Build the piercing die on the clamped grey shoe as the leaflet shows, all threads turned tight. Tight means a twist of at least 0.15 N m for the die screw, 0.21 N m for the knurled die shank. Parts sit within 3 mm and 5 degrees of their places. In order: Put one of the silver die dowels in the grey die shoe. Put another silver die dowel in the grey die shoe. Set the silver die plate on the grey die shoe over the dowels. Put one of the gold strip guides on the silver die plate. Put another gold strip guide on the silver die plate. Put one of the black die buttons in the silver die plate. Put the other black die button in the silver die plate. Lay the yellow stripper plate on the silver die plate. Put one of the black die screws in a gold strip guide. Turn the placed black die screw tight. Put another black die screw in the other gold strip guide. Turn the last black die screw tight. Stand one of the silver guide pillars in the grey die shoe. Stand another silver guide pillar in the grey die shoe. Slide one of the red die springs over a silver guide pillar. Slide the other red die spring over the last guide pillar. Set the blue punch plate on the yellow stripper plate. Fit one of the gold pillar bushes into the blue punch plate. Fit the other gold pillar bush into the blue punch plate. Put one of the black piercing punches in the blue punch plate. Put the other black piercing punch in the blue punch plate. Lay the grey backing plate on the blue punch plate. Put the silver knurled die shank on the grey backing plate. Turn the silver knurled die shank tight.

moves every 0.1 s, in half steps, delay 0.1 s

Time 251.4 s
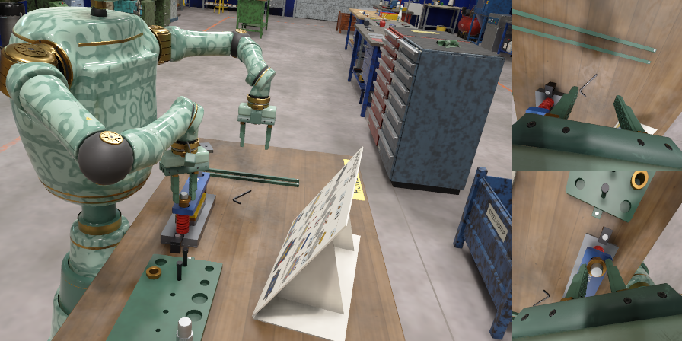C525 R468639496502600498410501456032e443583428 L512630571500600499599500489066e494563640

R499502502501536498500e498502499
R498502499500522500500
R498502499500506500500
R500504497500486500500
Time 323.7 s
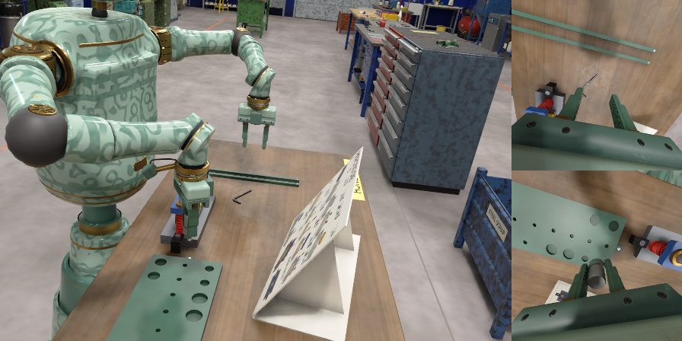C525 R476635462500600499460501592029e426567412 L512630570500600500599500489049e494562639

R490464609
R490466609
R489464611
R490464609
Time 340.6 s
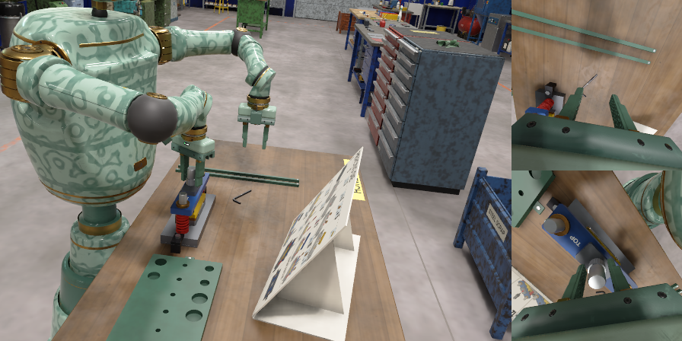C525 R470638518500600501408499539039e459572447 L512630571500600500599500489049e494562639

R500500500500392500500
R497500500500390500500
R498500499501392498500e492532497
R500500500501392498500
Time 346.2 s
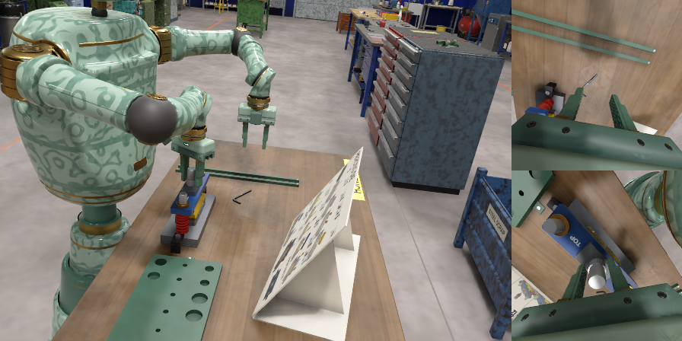C525 R470638518500600501408500540039e459572447 L512630571500600500599500489049e494562639

R499500502500392500500e494532498
R498500499500392500500
R498500499500390500500
R500500500500392500500
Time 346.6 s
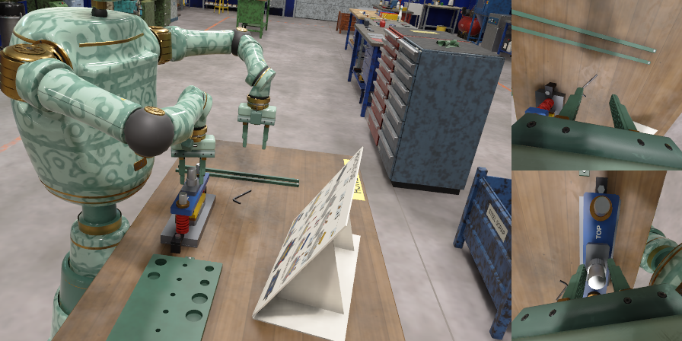C525 R470638518500600501408500461039e457578446 L512630570500600500599500489049e494562639

R500500500500392500500e492532501
R500500500501392498500
R498500499501392498500
R498500499500392500500
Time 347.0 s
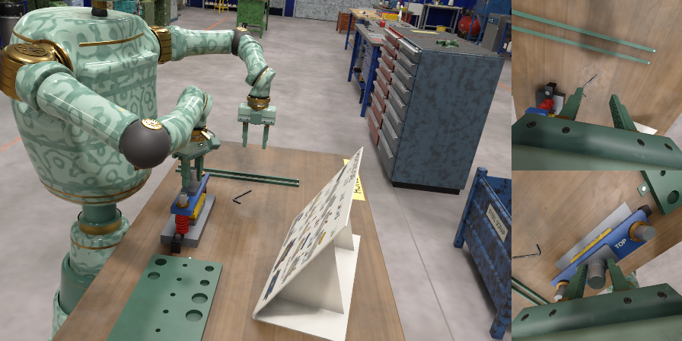C525 R470638518500600501455501411039e456583446 L512630571500600500599500489049e494561639

R499500502500392500500e492530504
R499500502500392500500
R498500499500400500500
R498500499500436500500
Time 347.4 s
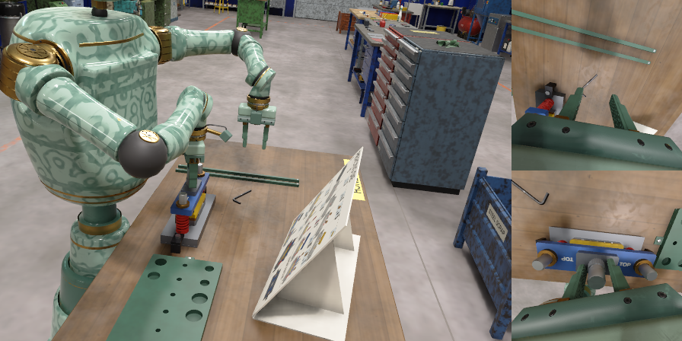C525 R470638518500600501540501408039e454590447 L512630571500600500599500489049e494562639

R500500500501476498500
hold
R500500500500502500485
hold
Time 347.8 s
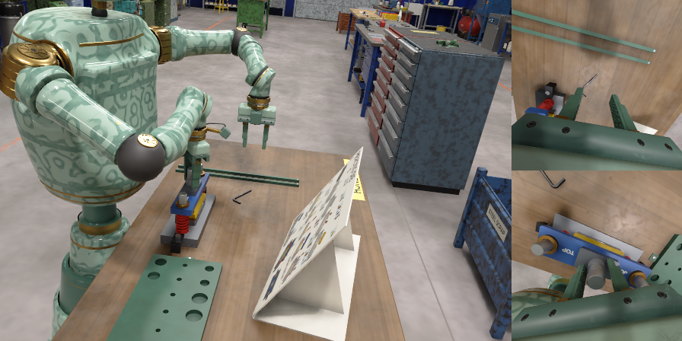C525 R470638518500600501550501413029e454591447 L512630571500600500599500489049e494562639

hold
hold
R498498499500506500493
R500498500500544500504e504492498
R500498500500586500500
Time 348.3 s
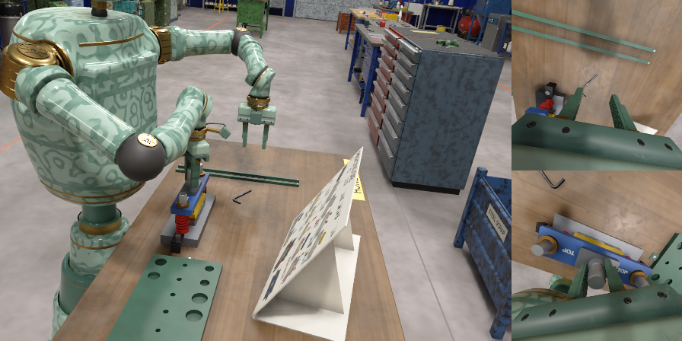C525 R470638518500600501545501411029e454590447 L512630571500600500599500489049e494562639

R500498500498606499500e510474497
R500498500499610502500
R500498500500608500500
R498498499498608499500e508470499
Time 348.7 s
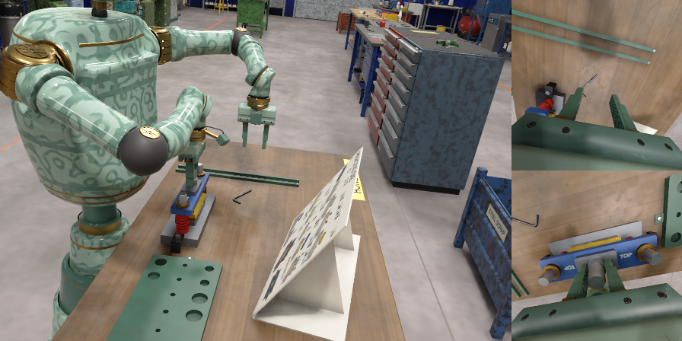C525 R470639518500600502470502405029e456584446 L512630571500600500599500489049e494562639

R501498498499608502500
R501498498499608502500
R498498499497608500500e509470502
R498498499498608499500
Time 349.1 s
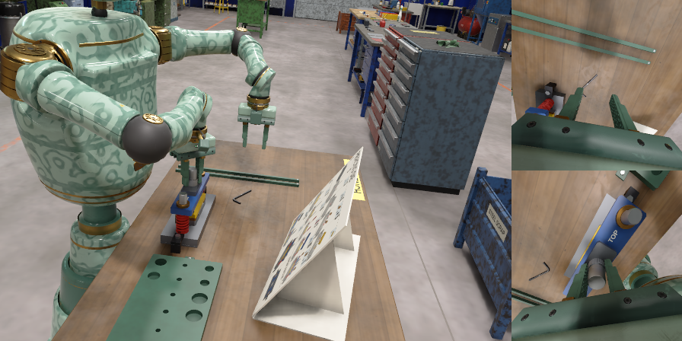C525 R470639518500600501410501455029e457578446 L512630571500600500599500489049e494562639

R498498499499608502500
R498498499499610502500e508470503
R498498499499608502500
R498498499499608502500
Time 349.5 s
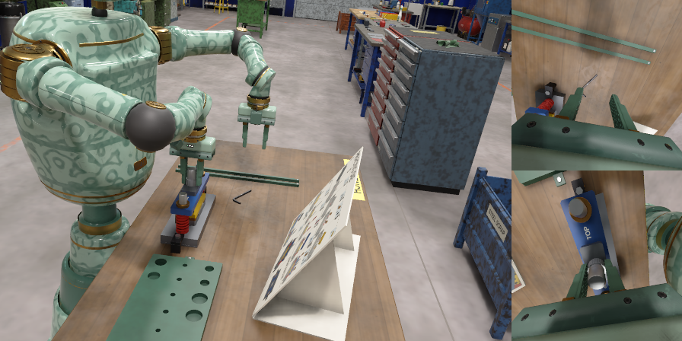C525 R470639518501600501406500534029e459572447 L512630571500600500599500489049e494562639

R498498499500608500500e505474504
R498498499500610500500
R498498499500610500500
R500498500500608500500
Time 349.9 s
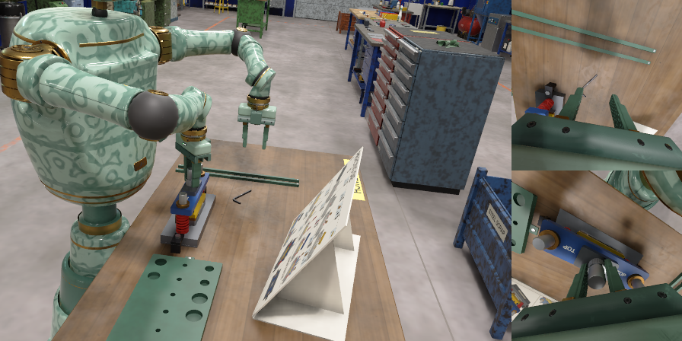C525 R470639518501600501459499591029e460566448 L512630571500600500599500489049e494562639

R500496500500608500500e504474508
R499496502500608500500
R499496502500608500500
R499496502500602500500e502474507
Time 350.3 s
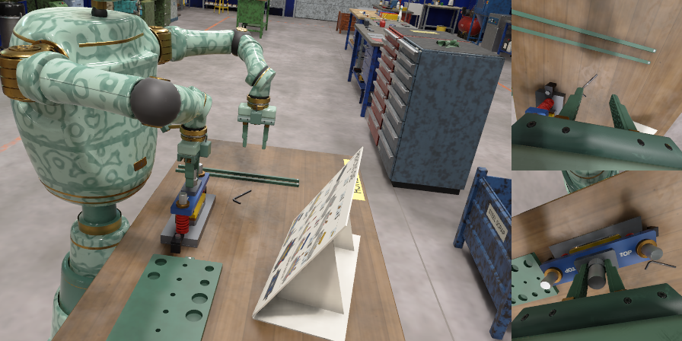C525 R470639518500600501537499593029e461560450 L512630570500600500599500489049e494562639

R499496502500564500500
R499496502500522500500
R499496502500504500500
hold
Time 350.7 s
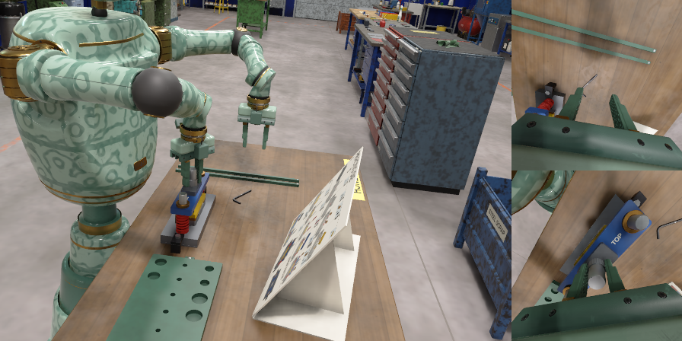C525 R470639518500600501570499572029e461558450 L512630570500600500599500489049e494562639

hold
R499496502500454500510
R499496502500410500500
R498498499500392500500
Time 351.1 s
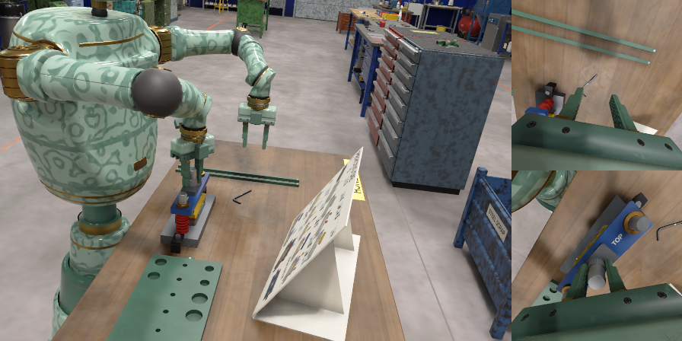C525 R470639518500600501552499585039e461560450 L512630571500600500599500489049e494561639

R498502499499390502500
R498502499499390502500e496534492
R500500500500392500500
R500500500500392500500
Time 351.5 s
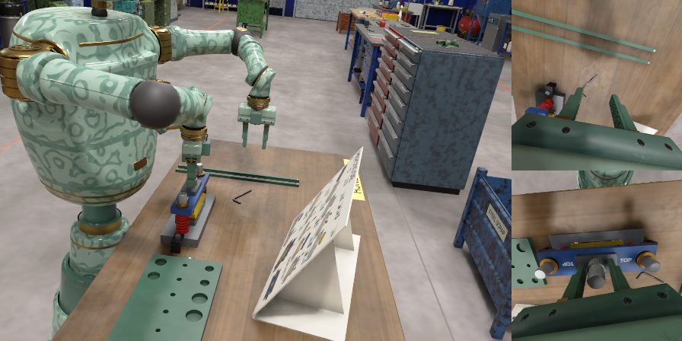C525 R470639518500600501475499597039e460567448 L512630571500600500599500489049e494561639

R498500499500390500500
R498500499500390500500
R498500499500392500500e494532495
R500500500500392500500
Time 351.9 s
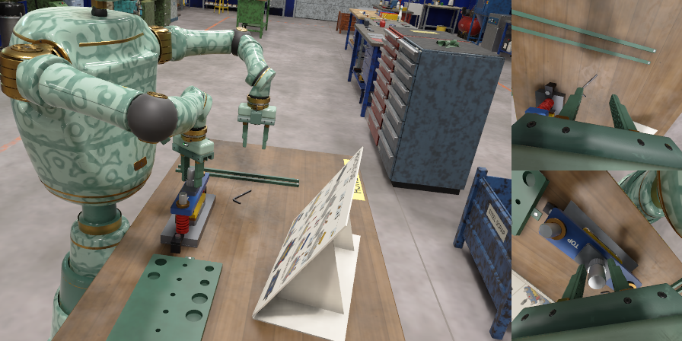C525 R470639518500600501412500548039e459572447 L512630571500600500599500489049e494562639

R499500502500392500500
R499500502500392500500
R500500500500392500500
R498500499500392500500e493532499
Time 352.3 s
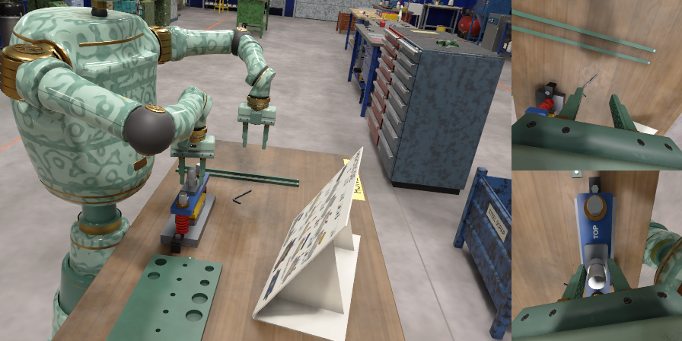C525 R470639518500600501404500470039e457578446 L512630571500600500599500489049e494562639

R498500499500392500500
R500500500501390498500
R500498500501392498500
R497500500500392500500e490530503
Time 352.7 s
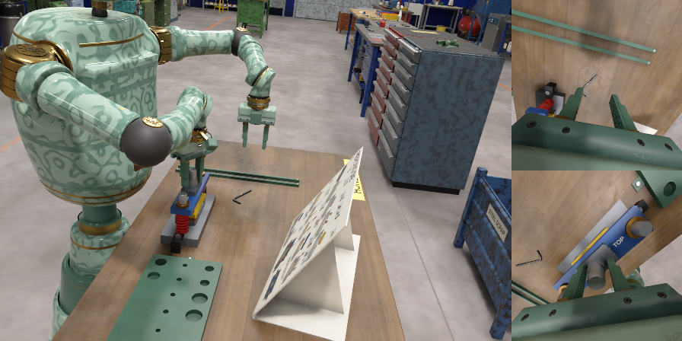C525 R470639518500600501456501410039e456584446 L512630571500600500599500489049e494562639

R498500499500392500500
R500500500500392500500
R500500500500398500500
R499500502500436500500
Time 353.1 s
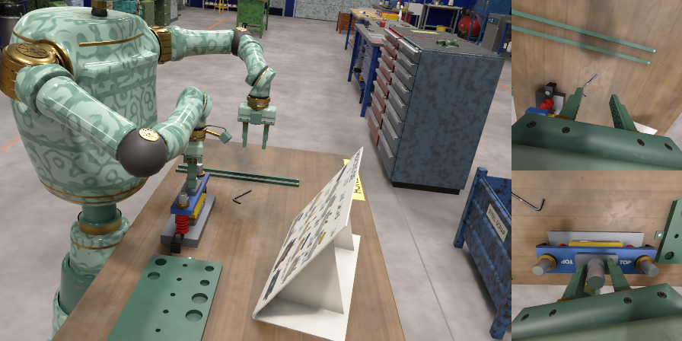C525 R470639518500600501533501406039e454590447 L512630571500600500599500489049e494562639

hold
R498500499500496500500
R498500499500500500484e497508500
hold
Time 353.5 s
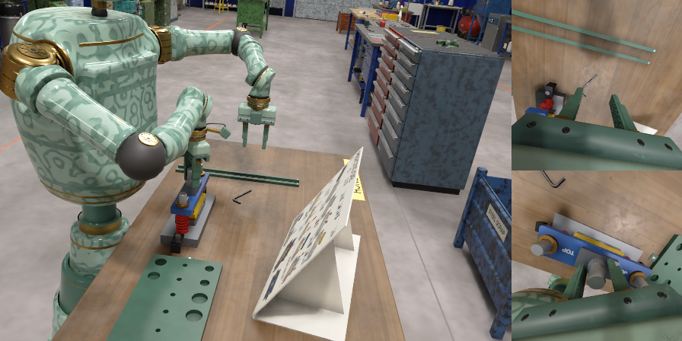C525 R470639518500600501551501414036e454591447 L512630571500600500599500489049e494562639

hold
hold
R500500500500508500494
R500500500500544500500
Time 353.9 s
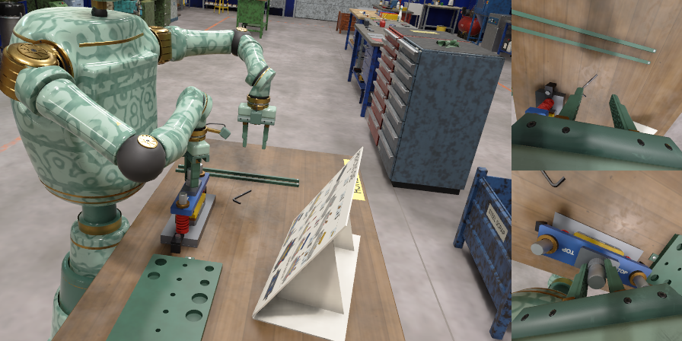C525 R470639518500600501550501414029e453591447 L512630571500600500599500489049e494562639

R500500500500584500500
R500500500500606500500e508474496
R500500500500610500500
R501498498498608499500e508474499
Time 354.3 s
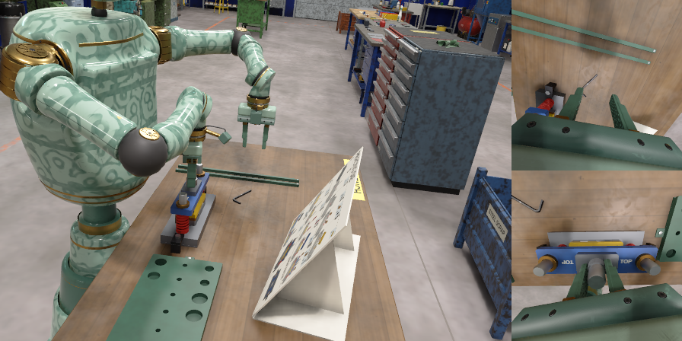C525 R470639518500600501490501400029e455586446 L512630571500600500599500489049e494562639

R501498498498608499500
R501498498498608499500
R501498498500610500500e509470502
R501498498500608500500
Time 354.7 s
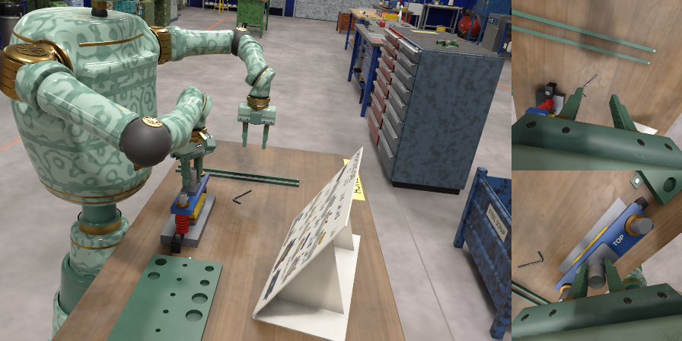C525 R470639518501600501422501438029e457580446 L512630571500600500599500489049e494562639

R500498497499608502500
R500498497497608500500e508472503
R498498499497608500500
R498498499500608500500
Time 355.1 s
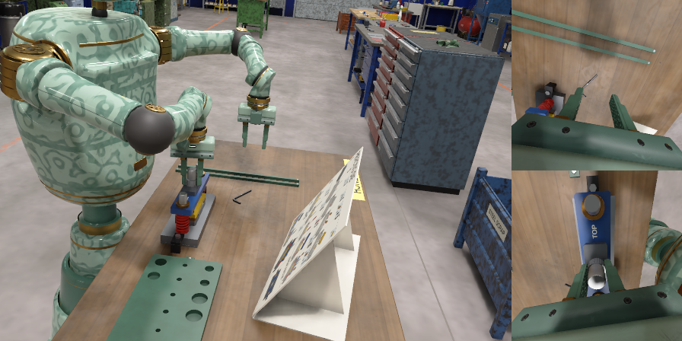C525 R470639518500600501401500513029e458574447 L512630571500600500599500489049e494562639

R498498499500608500500e505474504
R498498499500608500500
R498498499500608500500
R498498499500608500500
